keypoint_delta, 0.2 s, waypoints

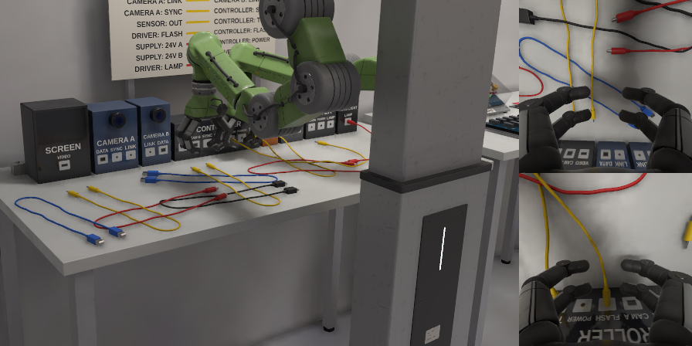R -42 518 1881, -1 100 1, -83 0 -55, 39, tips 19 -28 130, 18 28 131, -18 28 131, -18 -28 131. L -127 466 1633, 0 100 0, -81 0 -59, 40, tips 18 28 130, 18 -27 130, -18 -27 130, -18 27 130. Base. Camera 551, 1 30 95, 100 -2 0

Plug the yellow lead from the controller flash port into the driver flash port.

R501498498504500502497500497t500500500i500501499m500500500r500499500 L500500500496500497504500503t500500500i500500500m500500500r500500500 B500500500
